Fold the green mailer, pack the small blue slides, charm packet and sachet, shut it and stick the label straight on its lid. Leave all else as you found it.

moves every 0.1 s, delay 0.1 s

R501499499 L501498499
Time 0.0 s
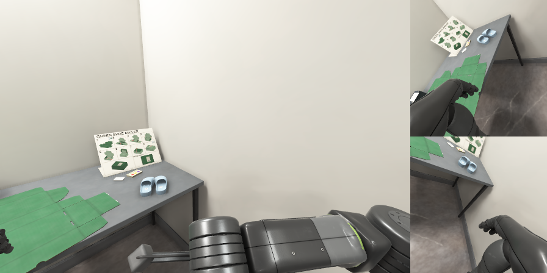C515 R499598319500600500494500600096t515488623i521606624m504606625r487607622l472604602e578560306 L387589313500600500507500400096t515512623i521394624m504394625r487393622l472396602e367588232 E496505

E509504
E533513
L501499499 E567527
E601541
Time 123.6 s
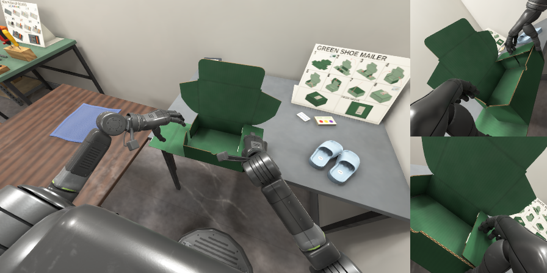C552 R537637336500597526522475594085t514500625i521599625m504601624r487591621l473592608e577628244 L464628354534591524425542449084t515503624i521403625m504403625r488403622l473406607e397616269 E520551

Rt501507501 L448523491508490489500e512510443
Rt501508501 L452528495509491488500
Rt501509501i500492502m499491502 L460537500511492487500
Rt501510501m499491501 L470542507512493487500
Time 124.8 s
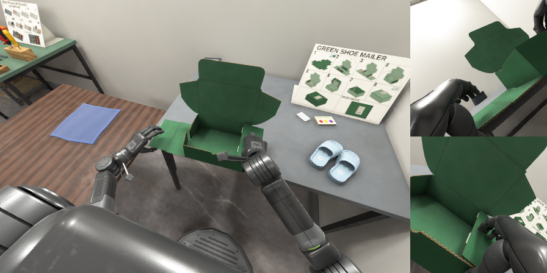C552 R536637336500597526522475594084t514501625i521599625m504601624r487591621l473592608e577628244 L444655364556556561462583459084t515503624i521403625m504403625r488403622l473406607e426633256 E520551

hold
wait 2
Le506502500
Le514504503
Le516504504
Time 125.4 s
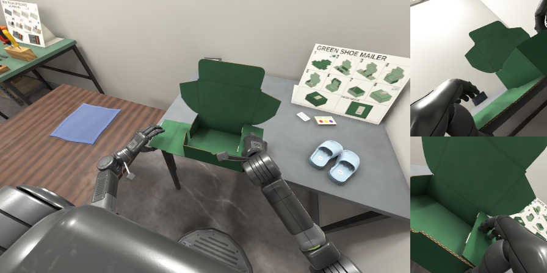C552 R536637336500597526522475594084t514501625i521599625m504601624r487591621l473592608e577628244 L444655365556555561462583459085t515503624i521403625m504403625r488403622l473406607e427633257 E520551

hold
hold
hold
L495500492498500502500
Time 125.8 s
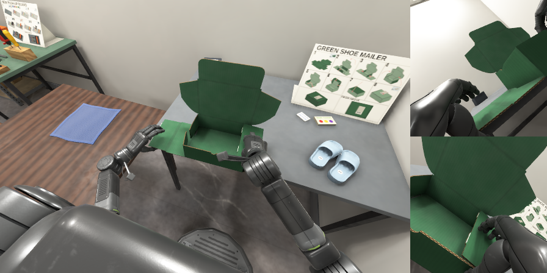C552 R536637336500597526522475594084t514501625i521599625m504601624r487591621l473592608e577628244 L444655365556555561462583459085t515503624i521403625m504403625r488403622l473406607e431634258 E520551

L489498483497500503500e487497479
L487493479495501505500e475493472
L492487480493502507500e471489474
L501483484491505509500e470488480
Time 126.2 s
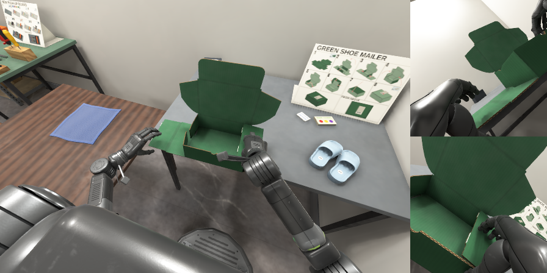C552 R536637336500597526522475594084t514501625i521599625m504601624r487591621l473592608e577628244 L441654359554560559459580456084t515503624i521403625m504403625r488403622l473406607e426633252 E520551

Rt502517500 L513482487491507509500
L528487494493508508500
L541493498495508505500
Rt502515501 L547499500497505502500
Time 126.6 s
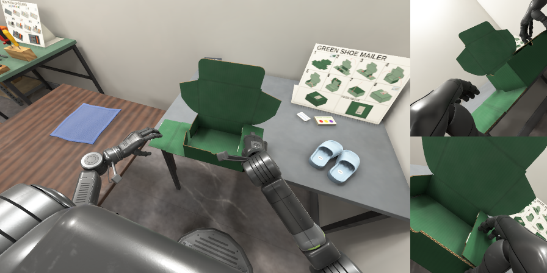C552 R537637336500597526522475594084t514501625i521599625m504601624r487591621l473592608e577628244 L445648353551573547446569452085t515503624i521403625m504403625r488403622l473406607e416628246 E520551

Rt502512501i500490501m500490501 L545502499499502501500
Rt501509501i500491501 L537502498
Rt501508501i500492501m500491501 L528501497
Rt501507501i500493501 L521501497
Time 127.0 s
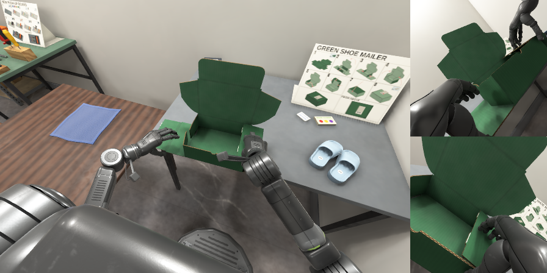C552 R536637336500596526522474594084t514500625i521599625m505601624r487591621l473592608e577628244 L462648352551575542442566453084t515503624i521403625m504403625r488403622l473406607e420630247 E520551

Rt501505501i500494501m499492501 L516500497
L511500498
hold
Rt501507501
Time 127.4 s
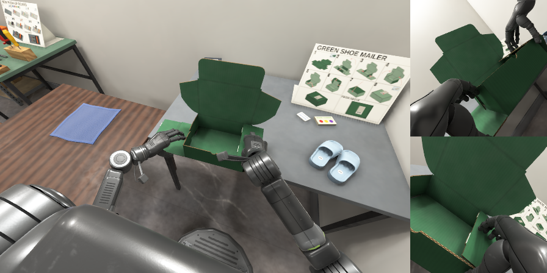C552 R536637336500597526522474594085t514499625i521599625m504601624r487591621l473592608e577628244 L468648350551575543442566452084t515503624i521403625m504403625r488403622l473406607e423631245 E520551

Rt501509501i500493502 Li501500500
Ri500492502
Rt501510501m500491502
Rt502513501i500490501m500490501 L491501502501499499500
Rt502515501i500489501 L472502502503498496500
Rt502516501m500489501 L457505504505497494500
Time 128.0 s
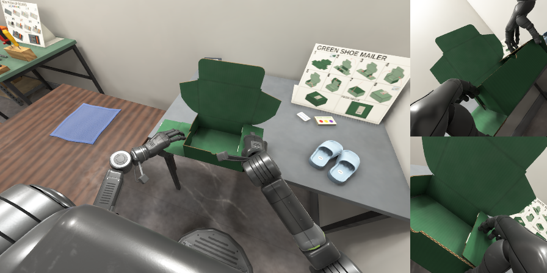C552 R536637336500597526522474594084t514500625i521599625m504601624r487591621l473592608e577628244 L468648350551575543443567453084t515503624i521404625m504403625r488403622l473406607e423631245 E520551

Rt501515501i500489502 L452510507506495493500
Rt501513501i500490502m500490501 L455514512507494493500
Rt501511501i500491502 L461514516506493493500
L473511519505494494500
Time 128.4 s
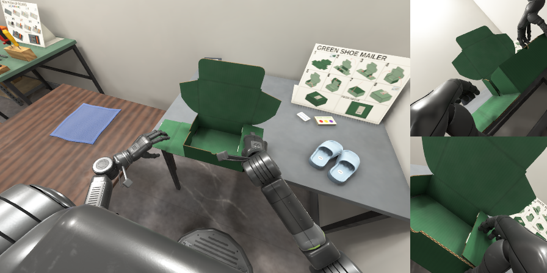C552 R536637336500597526522475594084t514500625i521599625m504601624r487591621l473592608e577628244 L451651352555566551452575455084t515503624i521404625m504403625r488403622l473406607e423631245 E520551

L489507521504496496500
Rt501513501i500490501 L502504523503498498500
L510502522502499499500
L511501517
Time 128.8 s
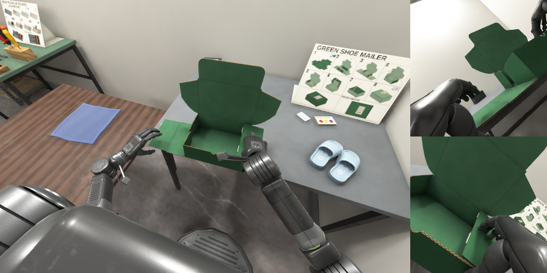C552 R536637336500597526522475594084t514500625i521599625m504601624r487591621l473592608e577628244 L442654361556557560461582458084t515503624i521404625m504403625r488403622l473406607e426633254 E520551

hold
Rt501511501i500491502 L503500503500500500500
Rt501510501m500491502
Rt501509501i500492502
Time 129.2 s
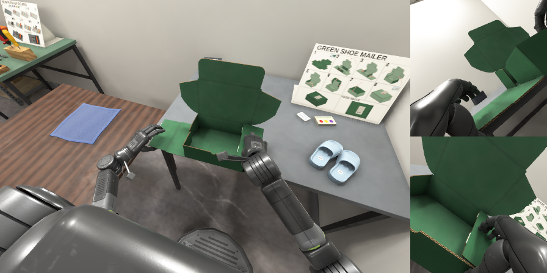C553 R536637336500597526522475594084t514500625i521599625m504601624r487591621l473592608e577628244 L445655365556556561462583459084t515503624i521404625m504403625r488403622l473406607e428633257 E520551

L500494501499499500500
Rt501512501i500490501m500490501 L499483502498498499500
Rt501515501i500489501m500489501 L499474503496497497500
Rt502516501i500488502 L499469504493495496500
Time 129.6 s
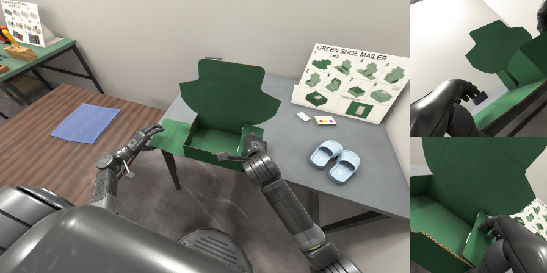C552 R536637336500597526522474594084t514500625i521599625m505601624r487591621l473592608e577628244 L444653365556556561463583458084t515503624i521404625m504403625r488403622l473406607e427633256 E520551

Rt501515501i500489502 L500467504490493496500
Rt501513501i500490502m500490501 L502464505488491495500e478492487
Rt501512501 L505464506486491493500e471488490
Rt501513501 L510464505484491493500t500499501e466485494
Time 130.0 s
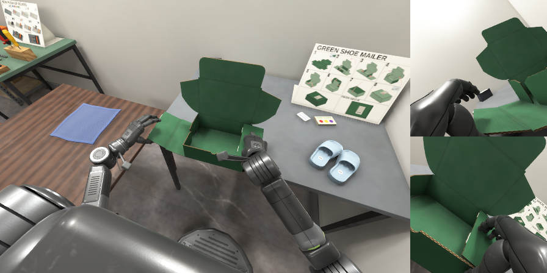C552 R536637336500597526522475594084t514500625i521599625m505601624r487591621l473592608e577628244 L444639367554561558473578444085t515504624i521404625m504403625r488403622l473406607e422631252 E520551

L516467502483492493500e475488500
L522467500483493493500t500498501e489495505
Rt501514501i500489502 L526470499483494493500e506503512
Ri500488502 L530472499483494494500t500497501
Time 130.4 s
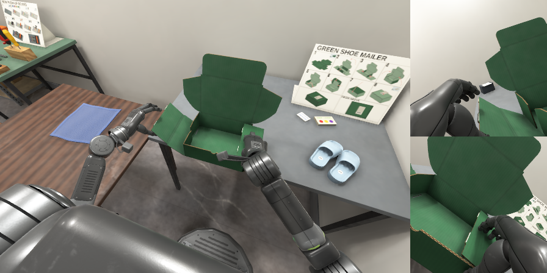C552 R537637336500597526523475594084t515501625i521599625m504601624r487591621l473592608e577628244 L450625367554568549487565425086t515505624i521404625m504403625r488403622l473405607e412627252 E520551

Rt500515501 L534477497484495494500
L537482496487497495500t501497500
Rt500516501m499489502 L539489494490499496500t502497500
Ri500487502 L538498492495500497500
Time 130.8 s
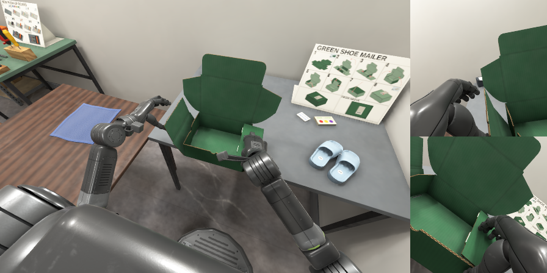C552 R536637336500597526522475594084t515501625i521599625m505602624r487591621l473592608e577628244 L463615365557573538497548412084t513503625i521404625m504403625r488403622l473405607e421631259 E520551

Rt500517500m499488501 L533509494498504499500
Rt500518500i500486502 L522521498499511501500t502500500
Rt500520500i500485502m500487501 L513527503499517504500t502501500
Rt500518500 L507526504499518505500e472489513
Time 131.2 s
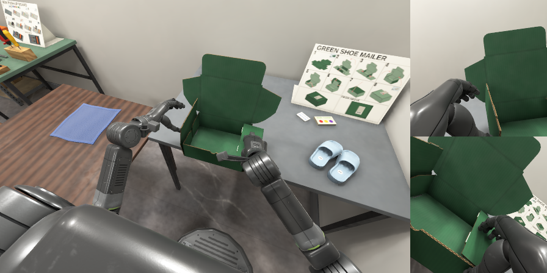C552 R536637336500597526522475594084t515502625i521599625m504602624r487591621l473592608e576628244 L475618362561573531492544411082t514500625i521404625m504403625r488403622l473405607e425632261 E520551

Rt500517500i500487501m500488501 L503517504501517507500t502502500e475488517
Rt500515501i500487502 L499507504503517509500e476486519
Rt500514501i500488502 L496500504504517510500e475483522
Rt500511501i500490502m499489501 L495498504504516511500t499501500
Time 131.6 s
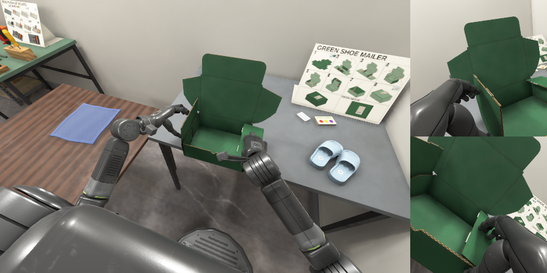C553 R536637336500597526522475594084t515501625i521599625m505602624r487591621l473592608e577628244 L476626362559579516466543416084t516502625i521403625m504403625r488403622l473405607e414627268 E520551

Rt500511501 L496498504504516510500
Rt500513501i500489502 L498498503504517509500
Rt500514501 L499497504505518508500
Rt500515501i500488502 L500497504506518507500
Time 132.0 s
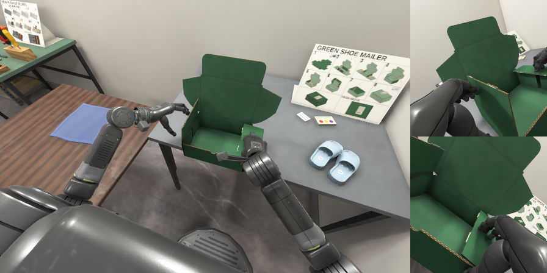C553 R536637336500597526522475594084t515501625i521599625m504602624r487591621l473592608e577628244 L474625363550586508441541430085t515503625i521403625m504403625r488403622l473405607e406620277 E520551

Rt500516500m500488501 L501497504506518507500
Rt500517500i500487501 L501497504505518507500
L501496504505518506500
Rt500516501i500487502 L501497504505518506500
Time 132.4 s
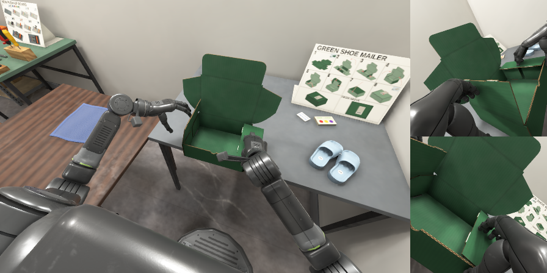C553 R536637336500597526522475594083t515502625i521599625m504602624r487591621l473592608e577628244 L473624364543590504422539451085t515503625i521404625m504403625r488403622l473405607e404615286 E520551

Rt500512501i500489502m500489502 L502499503504518504500
Rt500508501i500491502m500491502 L504500501502519501500
Ri500492502 L506502500500520498500
Rt500510501i500491502 L506502500499520497500
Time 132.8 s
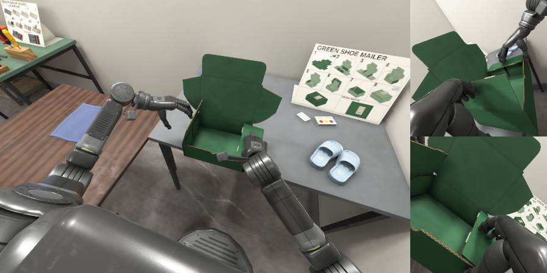C553 R536637336500597526522475594084t515501625i521599625m504601624r487591621l473592608e577628244 L473624365538592500411537472084t515503625i521404625m504403625r488403622l473405607e406611295 E520551

Rt500513500i500489501m500489501 L506502500499520497500
Rt500517500i500487501 L506502500499520497500i501498500
Rt501518500m500488501 L506503500499520498500
Rt500515501i500488502l500501500 L507503500499520498500
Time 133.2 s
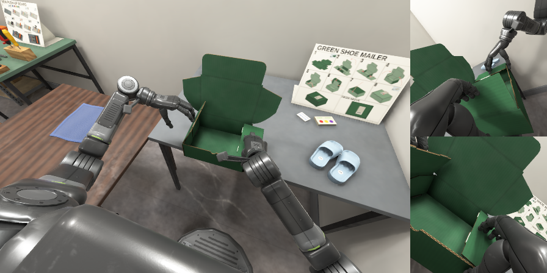C553 R536637336500597526522474594084t515501625i521599625m504601624r487591621l473592608e577628244 L474624364541591488409541498084t515503625i521405626m504403625r488403622l473405607e412608303 E520551

Rt500510501i500490502m500490502 L510507499499515496500i501497500
Rt500506501i500492502m500491502 L515514497498507494500
Rt500505500i500493501m500492501 L519522495497502493500
Rt500507501i500492501m500491501 L518525495497500494500i500500499m500499500
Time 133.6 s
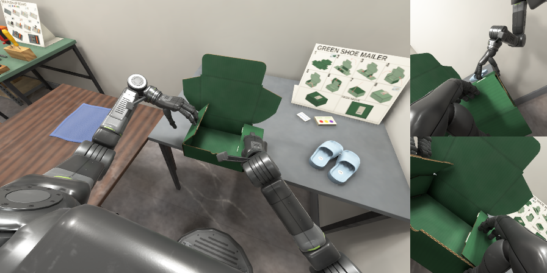C553 R536637336500597526522474594084t515501625i521599625m505601624r487591621l473592608e577628243 L478627362543587477414548519085t515503625i521402626m504404625r488403622l473405607e419607309 E520551

Rt500512501i500490501m500490501 L516527496498499495500i500501500
Rt500510501i500491502 L514527497499499496500i499501500
Rt500508501 L511522497
Ri500492502 L506511499
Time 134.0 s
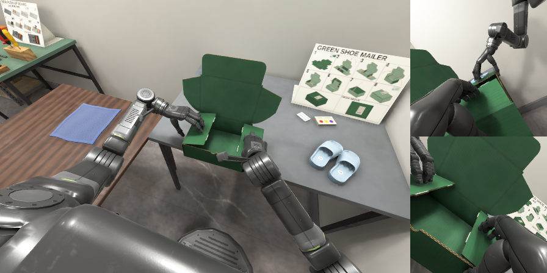C553 R536637336500597526522474594084t515501625i521599625m505601624r487591621l473592608e577628243 L484637360551582474419556518085t515503625i521403625m504403625r488403622l473405607e424612307 E520551

Rt500509500i500491501
Rt500513500i500489501m499489501
Rt500515500i500488501
Rt500512501i500489502r500499500 L502503504500500502500t500496500i500504500r500504500l500505502
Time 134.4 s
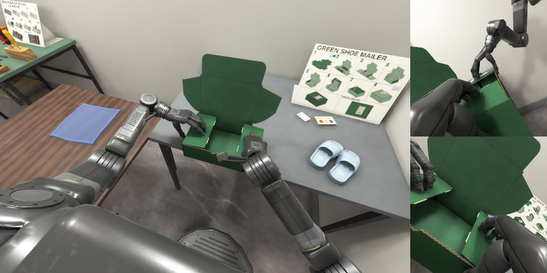C553 R536637336500597526522474594084t515501625i521599625m505601624r487591621l473592608e577628244 L486639360551582475419556518086t515503625i521403625m504402625r488403622l473405607e425613307 E520551

Rt500508501i500491502m500490502 L503507510501501505500
Rt500505501i500493502m500491502 L503508511501501508500i500504500r500499500l500505502
Rt500502500i500494501 L501507508502501510500t500497500i500499500l500505501
Rt500504500i500493501 L500507503503501511500t500497500
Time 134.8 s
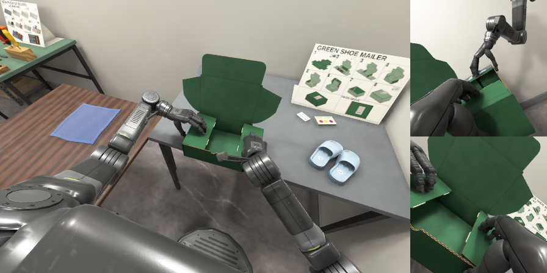C553 R536637336500597526522474594084t515501625i521599625m505602624r487591621l473592608e577628244 L486641362548584475417553519081t515500625i521405625m504402625r488405622l473409609e427611310 E520551

Rt500509501i500491501m499490501 L500506502503501512500t500497500l500503500
Rt500510501 L501506501504501512500t500497499m500501500l500499500
Rt500507501i500492501 L502507500504501513500t500497499
Rt500505500i500493501m499491501 L502507500504501513500t499496500
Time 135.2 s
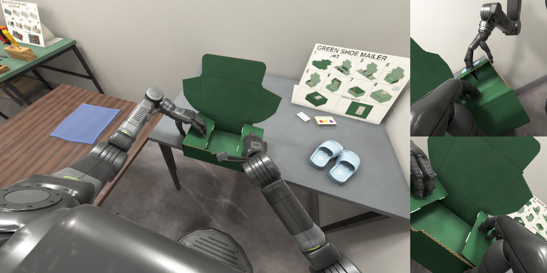C553 R536637336500596526522474594085t516500625i521599625m505601624r487591621l473592608e577628244 L485644363533592478410538523078t516496625i521404625m504402625r488402622l473413609e426610311 E520551

Rt500504500i500494501m499492501 L502507500504501514500t499494500l500499500
Rt500503500 L501507500503501513500t500494500
Rt500501500i500495501 L501507500503501512500l500499500
Ri500496501 L501507500503501510500t500496500l500499500
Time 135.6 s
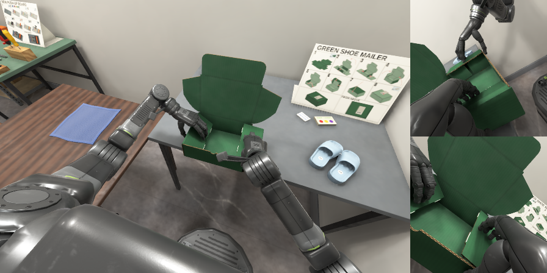C553 R536637336500596526522474594085t516500625i521599625m504601624r487591621l473592608e577628244 L485646363516597483406521526072t515490624i521404625m505402625r488402622l473411609e425609311 E520551

Rt499500500m500493501 L500507501502501508500t500497500
L500507501501501506500t500497500
Ri500496501m500493502 L501506501501501505500t500497500
Rl500499500 L501505500
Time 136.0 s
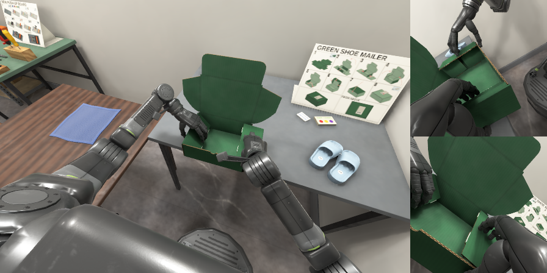C553 R536637336500596526522474594086t515499624i521599625m505601624r487591621l473592608e577628243 L484649363505599486404509528068t515486624i521404625m505402625r488402622l473410609e426608312 E520551

L500504501501500502500t500498500
Rt500499500 L499504501t500498500
L499504501500500502500
Rm499495502r500506500l499506498 L499504501t500498500
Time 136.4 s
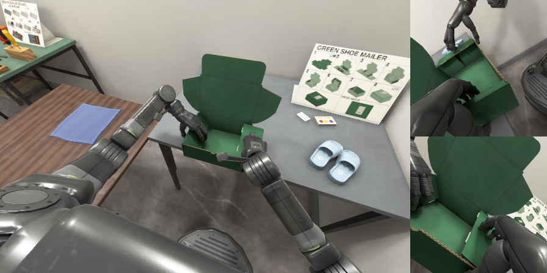C553 R536637336500596526522474594087t515498624i521599625m505601624r487591621l473591608e577628243 L484650363502599487404506528066t515484624i521404625m504402625r488402622l473410609e426608312 E520551

Ri500497501 L499503502
Rm499494502r500505500l500504499
Ri500496501r500502500l500501499 L499501502
Ri500495501m499492502 Lt500497500i500504501m500503501l500498499
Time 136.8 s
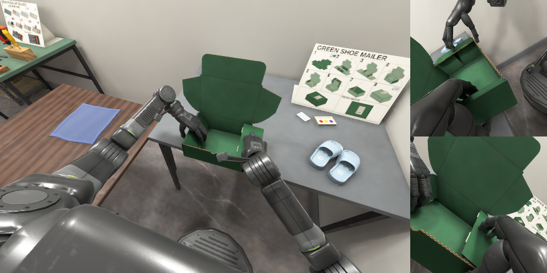C553 R536637336500596526522474594088t515497624i521600625m505602624r487596621l472597606e577628243 L483651363501599487404505528064t515482624i521404625m504402625r488402622l473410609e426608312 E520551

Rm499491502 Lt500496500
R501500501500500500500i500494501m499490503 L501500501
Ri500494501m499490503 Li500504500
Ri500495501m499491502 Lt500498500m500502500
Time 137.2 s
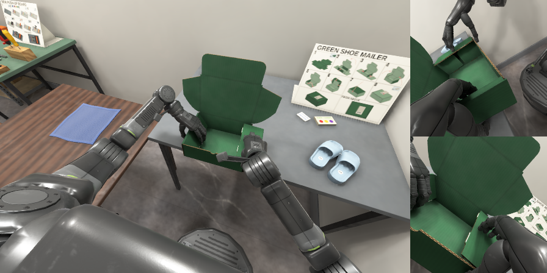C553 R536637336501596527522473594086t515497624i521598625m504599625r487597621l473594607e577628243 L482652363501599487404505528059t516479624i521406626m505404626r488402622l473408608e426608312 E520551

Rt500501500i500501500 Li500503500l500501501
Lt500498499i500503500m499503499
Rm500495500 Li500504500l500502501
Ri500501500 Lt500499499l500502501
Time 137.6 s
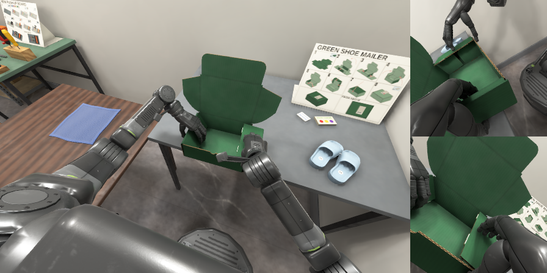C553 R536636336501596528522473594084t515496624i521595626m504596626r487597621l473594607e576628243 L482652362501599486404505528055t516477624i521407626m504405626r488402622l473408608e426608312 E520551

Rt500502501 L500498499t500499500i500504500m500502500
Rm500495500 L499498498500501499500m500502500
Rt499503501 L498498499t500499500
Rm500496499 L497499500500500500500t500498500i500503500m500502500l500499500
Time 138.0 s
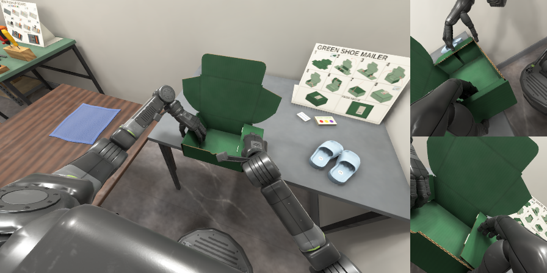C553 R536636336501596528522473594085t515496624i521596626m504596626r487597621l473594607e576628243 L482651362501599487404505529052t516475623i521409625m504407625r488402622l473410609e425608311 E520551

L498499500500496500500i500504500m500502500
L499500499500495500500
L500500499501496500500m500503500
Lt500499500i500504500
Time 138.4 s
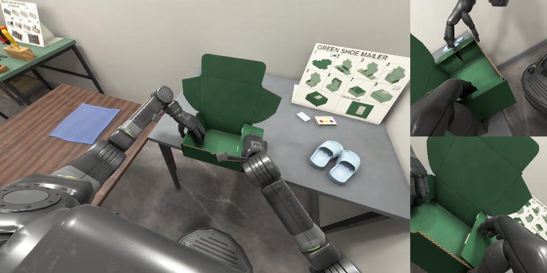C553 R536636336501596527522473594084t515496625i521596626m504596625r487597621l473594607e576628243 L481651362502599486403506525049t516474623i521410625m504408625r488402622l473410609e424608310 E520551

Rt499503500 L500499500
hold
Ri500500499m501497501 Lt500499500m500503500
Li499503500
